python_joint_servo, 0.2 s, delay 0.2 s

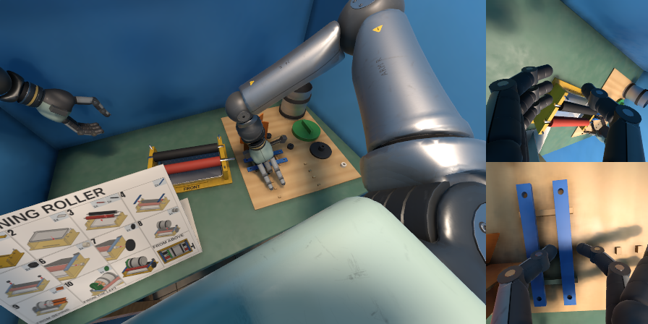R joints 112 33 -135 116 -73 2 -4, 440 -300 846, -5 -34 -94, -99 16 0, 26, tips 0 -23 145, 23 103 129, 0 21 147, -23 101 131. L joints 105 23 -118 45 -56 47 -125, 758 188 1010, 17 -51 -85, 27 -80 53, 38, tips 0 29 145, 23 -27 147, 0 -27 147, -23 -27 146. Torso joints 697. Base. Head -27 54. Camera 122 -33 1414, 53 -27 -81, -45 -89 0
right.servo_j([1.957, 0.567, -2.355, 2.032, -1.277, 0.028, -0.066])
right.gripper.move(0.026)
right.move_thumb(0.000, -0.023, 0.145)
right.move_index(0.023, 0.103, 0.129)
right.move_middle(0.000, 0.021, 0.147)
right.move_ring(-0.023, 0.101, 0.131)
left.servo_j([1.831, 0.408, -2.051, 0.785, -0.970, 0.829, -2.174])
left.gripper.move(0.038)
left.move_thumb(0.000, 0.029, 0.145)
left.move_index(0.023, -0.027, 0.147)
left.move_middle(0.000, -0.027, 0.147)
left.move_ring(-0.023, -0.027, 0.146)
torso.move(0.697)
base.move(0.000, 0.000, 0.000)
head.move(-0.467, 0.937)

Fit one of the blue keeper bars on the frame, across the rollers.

right.gripper.move(0.010)
right.move_thumb(0.000, -0.015, 0.145)
right.move_middle(0.000, 0.012, 0.147)
right.move_ring(-0.023, 0.103, 0.129)
left.gripper.move(0.039)
left.move_thumb(0.000, 0.029, 0.144)
left.move_middle(0.000, -0.027, 0.146)
